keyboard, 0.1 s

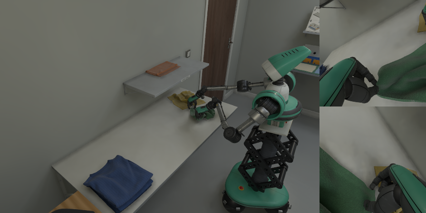R 279 1153 1814, 2 100 1, -100 2 7, 16, tips 14 23 125, 15 65 126, 6 43 74, -10 40 66, -21 39 60. L 301 1097 1575, -17 99 3, 97 17 -17, 0, tips 14 -41 124, 17 -56 126, 6 -45 63, -10 -43 56, -22 -42 51. Base. Camera 1170, -1 53 85, 100 2 0

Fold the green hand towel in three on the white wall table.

R> x2 index 1 -1 0
